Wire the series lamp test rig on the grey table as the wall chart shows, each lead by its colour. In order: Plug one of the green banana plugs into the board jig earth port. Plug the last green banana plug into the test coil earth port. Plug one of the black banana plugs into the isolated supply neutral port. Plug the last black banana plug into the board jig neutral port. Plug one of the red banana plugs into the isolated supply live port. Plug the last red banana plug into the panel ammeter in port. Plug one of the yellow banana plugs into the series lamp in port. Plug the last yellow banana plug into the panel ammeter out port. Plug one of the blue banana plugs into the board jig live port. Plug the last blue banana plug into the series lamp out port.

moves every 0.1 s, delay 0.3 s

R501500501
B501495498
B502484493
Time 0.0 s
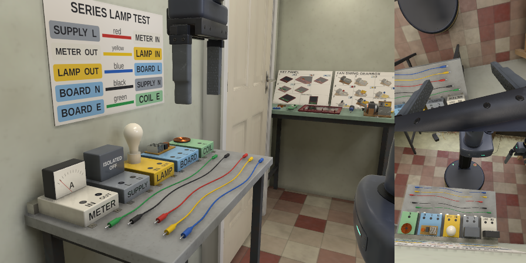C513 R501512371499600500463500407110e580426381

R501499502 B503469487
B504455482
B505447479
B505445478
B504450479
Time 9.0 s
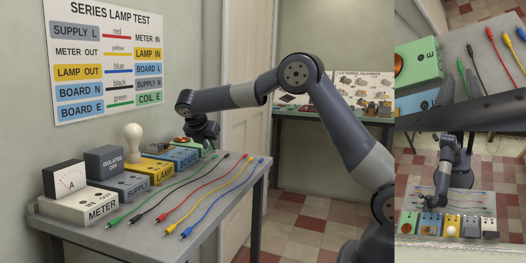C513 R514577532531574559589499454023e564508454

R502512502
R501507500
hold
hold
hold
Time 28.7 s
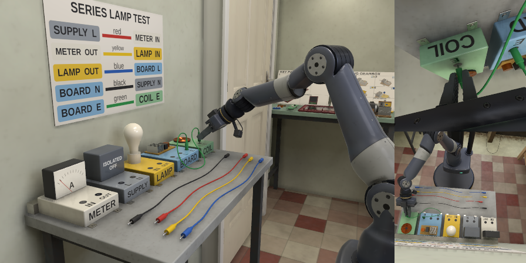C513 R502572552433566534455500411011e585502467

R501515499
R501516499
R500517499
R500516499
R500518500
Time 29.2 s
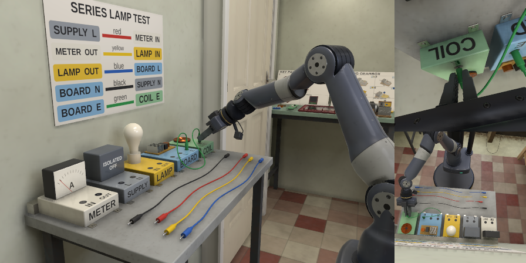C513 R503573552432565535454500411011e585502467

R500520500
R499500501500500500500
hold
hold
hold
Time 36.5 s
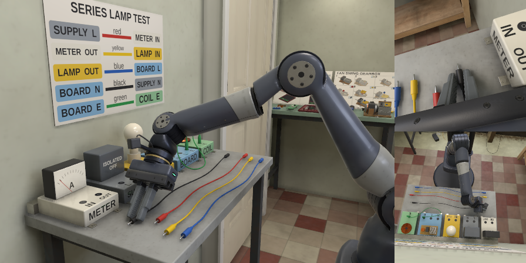C513 R465585418470574440410500544011e558506436

R501475502504497501500
R501466507510492504500
R501462512516487506500
R502463515520485507500
R501466517522484507500
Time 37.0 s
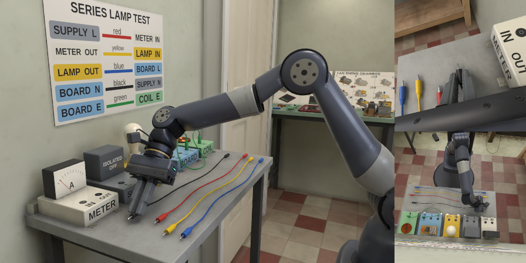C513 R465579419472577443409497541011e560504435

R501468517522483508500
R501468517522483508500
R500467517521484507500
R499467517521484507500
R499467518521484508500
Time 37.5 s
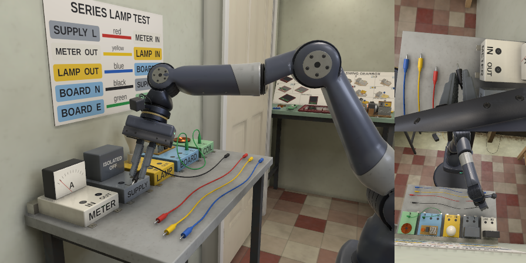C513 R466558428473592471404473502011e565500431

R500467518522484508500
R498475519522484508500
R496487519522484508500
R495502521522484508500
R494515521522483508500
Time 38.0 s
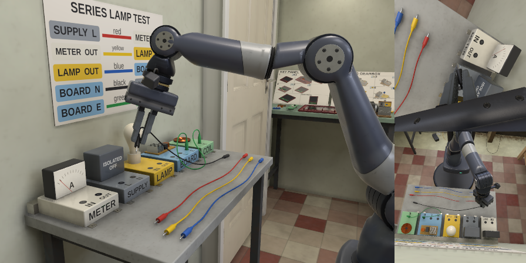C513 R465541438465594500414468461011e569497428

R493523521521483508500
R493526521521484508500
R493527521521485507500
R493527521521485507500
R493527521518486507500
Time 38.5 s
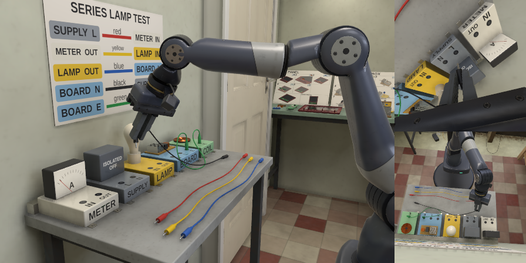C513 R461550449448582524435480426011e575494426

R493527520514489506500
R495524517509494503500
R497518512503498501500
R499510507
R500503503500500501500
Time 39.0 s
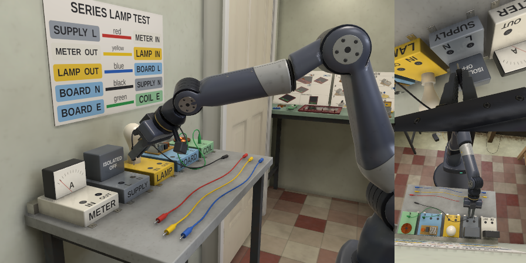C513 R457563459435568533454500411011e574495428

hold
hold
hold
R500501500
R500503499
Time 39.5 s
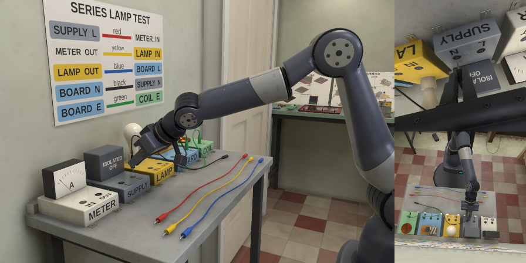C513 R456567461434567534455500411011e572496429

R500504499
R501504500
R501505501
R501505501
R501505500
R501505500
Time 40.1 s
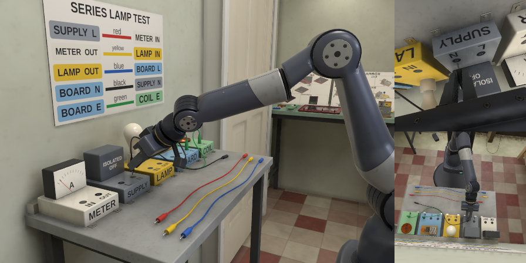C513 R456570461434567534455500411011e571496429

R501505500
R501506500
R501507500
R501507500
R501509500
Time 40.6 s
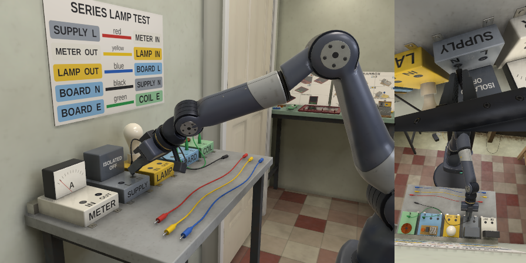C513 R456572461433566534455500411011e570497429

R501511500
R501512500
R501513500
R501513500
R501516500
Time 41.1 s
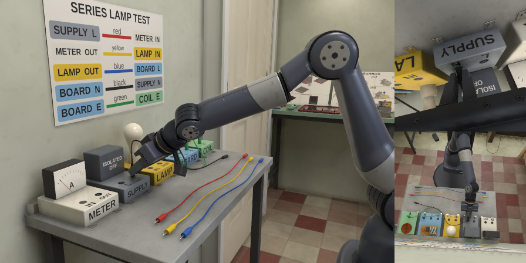C513 R456574461432565534455500411011e570497429

R501518500
R500500500500500500500
hold
hold
hold
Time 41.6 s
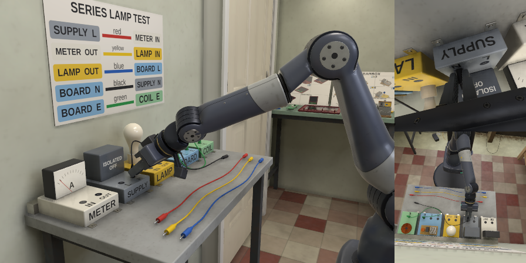C513 R456574461431564534455500411011e570497429

hold
hold
R500499500
R500498500
hold
R500497500
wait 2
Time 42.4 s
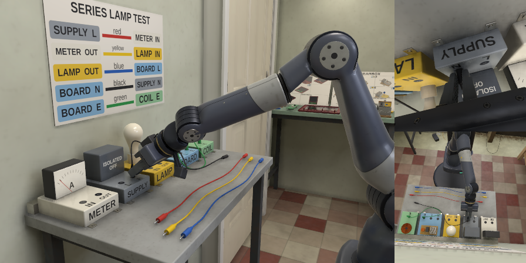C513 R456574461432565534455500411011e570497429

R501499500500500500500
hold
hold
hold
R501499500500500500511
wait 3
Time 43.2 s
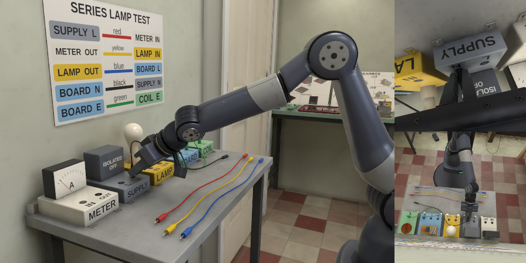C513 R456574461432565534455500411012e570497429

R504496499
R510487496500499499500
R519477497501496494500
R529471503502492487500
R535469510503489481500
